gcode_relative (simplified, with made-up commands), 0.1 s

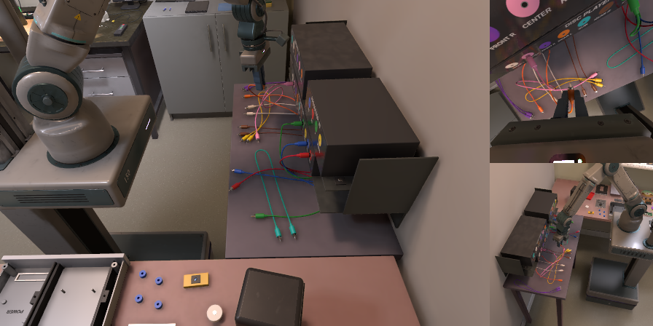R 492 276 955, 12 1 -99, -37 -93 -5, 11. Base. Camera 476 -540 1427, -4 71 -70, 100 1 -4

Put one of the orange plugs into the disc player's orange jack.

G91 G1 X4.8 Y-11.0 Z-2.8 A-1.1 B-0.9 C6.9 S0.1
